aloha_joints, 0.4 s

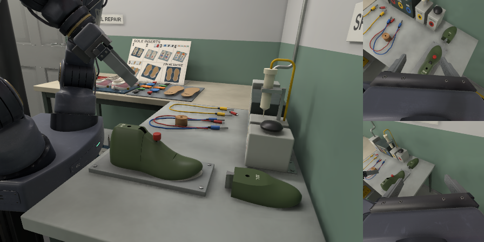R joints 30 -9 -29 84 43 83 91, 340 -488 326, 77 35 -54, 40 -92 -3, 110. L joints -56 39 23 89 119 -87 110, 352 -133 214, 66 20 -73, 30 -95 1, 90. Torso joints 419. Camera 498 -640 301, -5 94 -34, 100 7 3
[-0.984, 0.686, 0.393, 1.551, 2.068, -1.525, 1.914, 0.82, 0.517, -0.150, -0.515, 1.473, 0.752, 1.455, 1.586, 1.00, 0.419]

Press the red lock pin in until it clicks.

done
